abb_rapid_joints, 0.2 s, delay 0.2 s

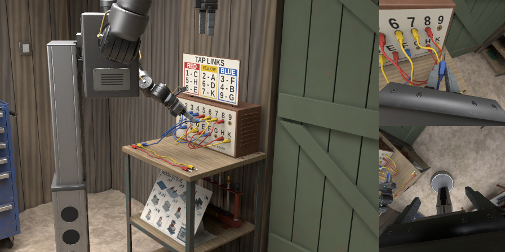R joints 161 9 -124 113 -40 57 -161, 378 -77 1444, 0 0 -100, 0 -100 0, 110. L joints 36 74 -95 125 26 -45 -111, 443 390 1005, 77 -5 -64, -7 -100 0, 17. Torso joints 930. Base. Camera 1 -1576 1510, 20 94 -26, 98 -21 2
T_ROB_R: MoveAbsJ [160.9,9.0,-123.7,113.1,-40.2,56.8,-161.1], vmax, fine, tool0;
T_ROB_R: g_MoveTo 110.0;
T_ROB_L: MoveAbsJ [36.2,74.2,-94.7,124.9,26.4,-44.7,-111.3], vmax, fine, tool0;
T_ROB_L: g_MoveTo 17.3;
Set_torso [929.7];
Set_base [0.0,0.0,0.0];

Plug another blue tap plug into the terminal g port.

T_ROB_L: MoveAbsJ [31.4,68.1,-90.2,127.1,50.2,-68.0,-119.4], vmax, fine, tool0;
T_ROB_L: g_MoveTo 0.3;
